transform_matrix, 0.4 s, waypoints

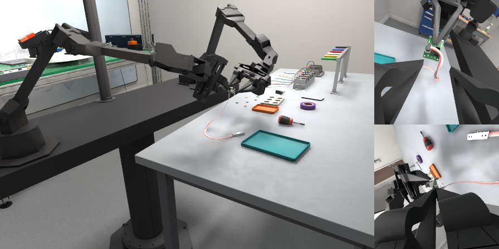R 456 73 169, 4 85 -53, -25 -50 -83, 2. L 453 136 154, -21 -89 -40, -97 13 21, 45. Camera 969 -662 413, -64 67 -38, 74 67 -5
right matrix: 0.967 -0.252 0.043 0.456 -0.168 -0.500 0.849 0.073 -0.193 -0.828 -0.526 0.169; gripper: 0.002
left matrix: 0.138 -0.969 -0.207 0.453 -0.428 0.130 -0.894 0.136 0.893 0.212 -0.396 0.154; gripper: 0.045

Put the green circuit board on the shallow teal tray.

right matrix: 0.967 -0.252 0.043 0.456 -0.168 -0.501 0.849 0.073 -0.192 -0.828 -0.527 0.169; gripper: 0.000
left matrix: 0.092 -0.968 -0.235 0.469 -0.431 0.174 -0.886 0.130 0.898 0.183 -0.401 0.157; gripper: 0.042
